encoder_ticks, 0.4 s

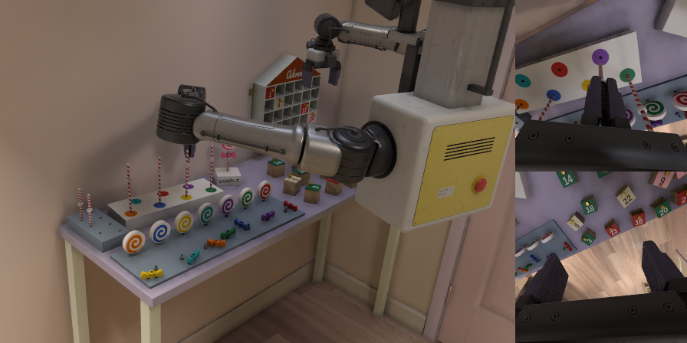R joints 113 20 -94 83 -69 96 -116, 544 -59 348, 0 0 -100, 0 -100 0, 94. L joints 103 57 -110 93 94 -73 18, 574 376 158, 14 -4 -99, -28 -96 0, 5. Torso joints 338. Base. Camera -780 969 764, 78 -48 -41, -50 -86 7
3332,2278,977,2997,1262,3143,723,94,3223,2701,794,3101,3119,1223,2247,5,338,0,0,2048

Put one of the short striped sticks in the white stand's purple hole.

3332,2278,977,2997,1262,3143,723,94,3197,2698,785,3097,3105,1254,2245,5,338,0,0,2048
